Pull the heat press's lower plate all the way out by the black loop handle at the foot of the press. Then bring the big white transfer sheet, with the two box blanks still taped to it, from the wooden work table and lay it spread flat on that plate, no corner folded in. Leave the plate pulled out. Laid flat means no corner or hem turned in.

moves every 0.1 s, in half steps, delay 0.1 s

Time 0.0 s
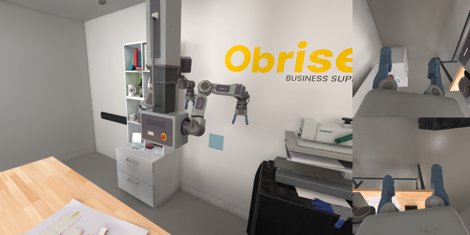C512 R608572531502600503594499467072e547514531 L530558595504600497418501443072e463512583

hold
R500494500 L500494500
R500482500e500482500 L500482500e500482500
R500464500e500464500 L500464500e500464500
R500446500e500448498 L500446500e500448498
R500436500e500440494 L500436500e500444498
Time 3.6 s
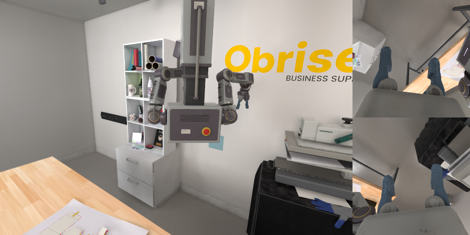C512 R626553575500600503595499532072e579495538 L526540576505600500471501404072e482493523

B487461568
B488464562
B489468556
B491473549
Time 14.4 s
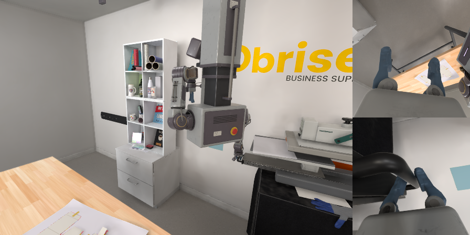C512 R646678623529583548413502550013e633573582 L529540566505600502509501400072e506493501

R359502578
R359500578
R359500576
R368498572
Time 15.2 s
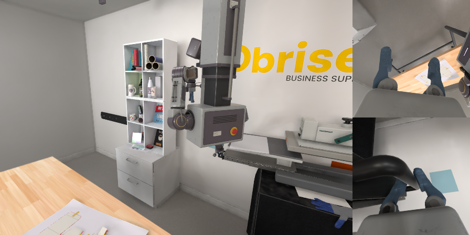C512 R610679643528583548413501549009e605583585 L529540566505600502509501400072e506493501

R465496516
R475496510
hold
hold
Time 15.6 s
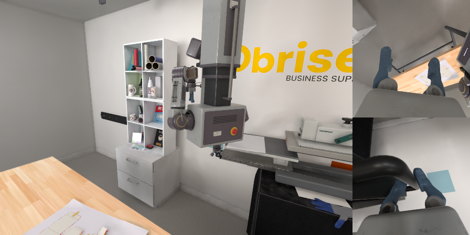C512 R606679645528583548413501549009e600586583 L529540566505600502509501400072e506493501

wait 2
R488496505501498502517
R489498503
R493498502
R499498498
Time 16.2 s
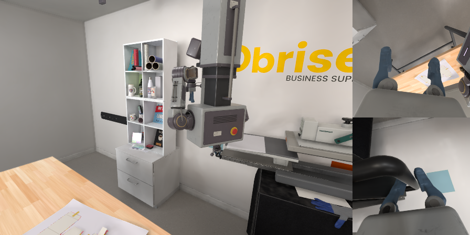C512 R605679645528583549413501549015e600586583 L529540566505600502509501400072e506493501

R501486488
R495468478
R483448471
R470434465
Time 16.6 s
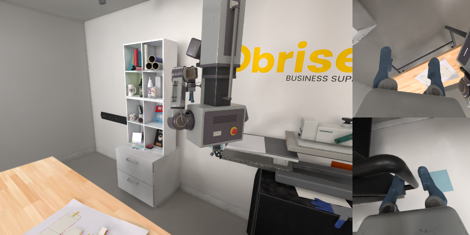C512 R605677644527583549412500548026e602582585 L529540566505600502509501400072e506493501

R452418463
R439410464e512424519
R439416470
R448430477500500498500
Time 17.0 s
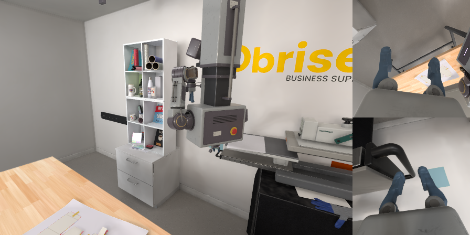C512 R599666638527583549412500548026e605569589 L529540566505600502509501400072e506493501

R467454485
R481476493
hold
hold
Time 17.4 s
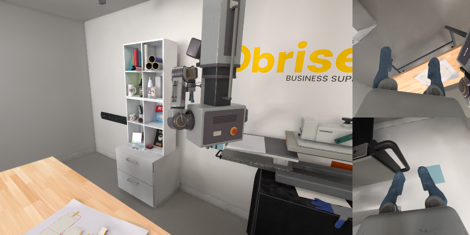C512 R592657636527583549412500548026e605563591 L529540566505600502509501400072e506493501

hold
hold
B501501503
B504502510
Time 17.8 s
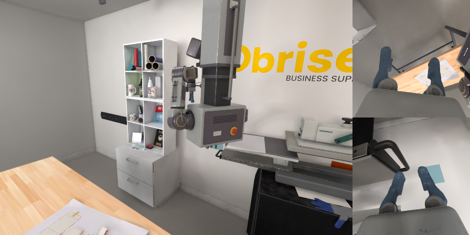C512 R592657636528583549412500548026e605563591 L529540566505600502509501400072e506493501

R498500500 B508504521
B512507533
B516509544
B520510553
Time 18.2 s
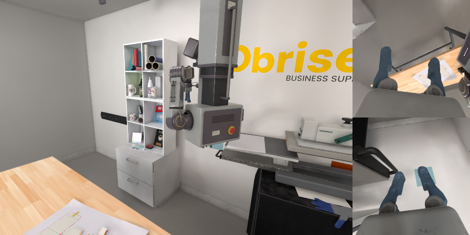C512 R578657640524583551409500542026e596563595 L520540566505600502516501401072e503493500

B524511561
B527511568
B530510573
B532509576
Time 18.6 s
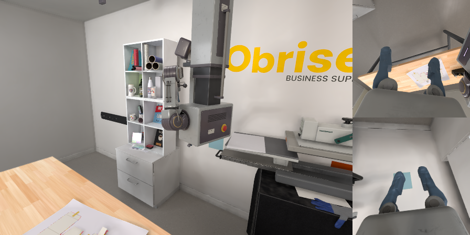C512 R540657649514583555403500524026e569563607 L498540565504600503535501406072e494493497

B534508578
B534507579
B533507578
B532507574
